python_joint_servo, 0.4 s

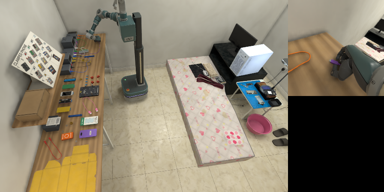R joints 84 54 -124 88 -101 97 25, 407 -433 0, 8 -40 -91, -93 -36 8, 10, tips 18 29 106, 18 64 107, 6 44 74, -10 40 66, -22 40 59. Torso joints 702. Base. Camera 262 1647 1305, -15 -58 -80, -97 26 -1
arm.servo_j([1.464, 0.948, -2.165, 1.540, -1.767, 1.697, 0.435])
arm.gripper.move(0.010)
arm.move_thumb(0.018, 0.029, 0.106)
arm.move_index(0.018, 0.064, 0.107)
arm.move_middle(0.006, 0.044, 0.074)
arm.move_ring(-0.010, 0.040, 0.066)
arm.move_little(-0.022, 0.040, 0.059)
torso.move(0.702)
base.move(0.000, 0.000, 0.000)

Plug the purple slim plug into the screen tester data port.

arm.servo_j([1.450, 0.940, -2.165, 1.525, -1.769, 1.684, 0.433])
arm.gripper.move(0.008)
arm.move_thumb(0.018, 0.031, 0.107)
arm.move_index(0.018, 0.062, 0.108)
arm.move_middle(0.006, 0.044, 0.075)
arm.move_little(-0.021, 0.040, 0.059)
base.move(0.000, 0.000, 0.001)
